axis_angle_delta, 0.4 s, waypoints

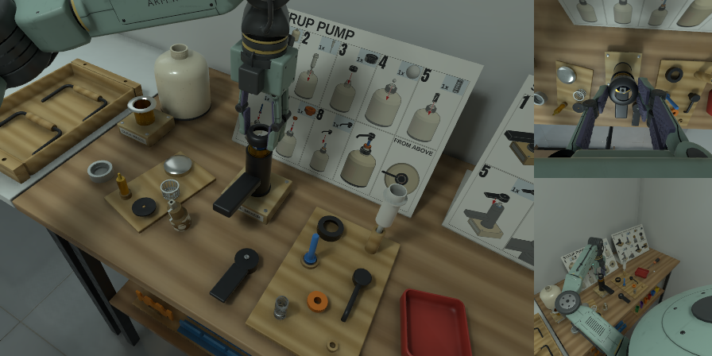R 780 -129 177, 0 0 -100, 19 -98 0, 46. Camera 384 -428 589, 56 39 -73, 62 -78 5

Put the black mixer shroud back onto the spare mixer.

position: 0.0 0.0 -0.8; rotation: -0.82 0.52 -0.22 0.1; gripper: 3.7
